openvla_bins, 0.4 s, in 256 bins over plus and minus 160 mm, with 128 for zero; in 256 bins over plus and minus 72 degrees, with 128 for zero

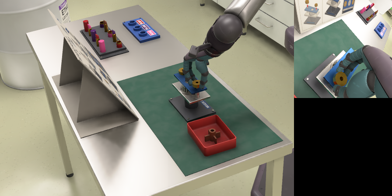R 150 -47 1474, 10 83 55, -63 -37 68, 22, tips 15 26 124, 24 64 126, 6 64 125, -10 43 56, -22 42 51. Base. Camera 903, -10 -83 -55

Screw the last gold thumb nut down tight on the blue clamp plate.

101 131 129 125 102 111 94 127 119 128 129 137 129 128 136 129 128 128 130 128 127 129 128 128 128
